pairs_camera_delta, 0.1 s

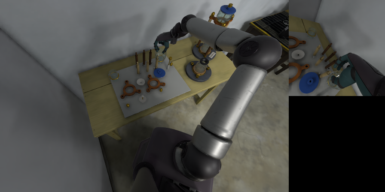R 106 -297 778, -2 44 90, -87 -45 20, 25, tips 15 27 124, 24 67 125, 6 67 125, -10 40 66, -21 39 60. Camera 749, 0 -45 -89

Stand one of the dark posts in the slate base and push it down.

position x=-68 y=-7 z=-1 rotation rx=+0.5 ry=-2.0 rz=-2.9 grip=+1 thumb thumb_x=+0 thumb_y=+0 thumb_z=+0 index index_x=+0 index_y=-1 index_z=+0 middle middle_x=+0 middle_y=-1 middle_z=+0 ring ring_x=+0 ring_y=+0 ring_z=+0 little little_x=+0 little_y=+0 little_z=+0
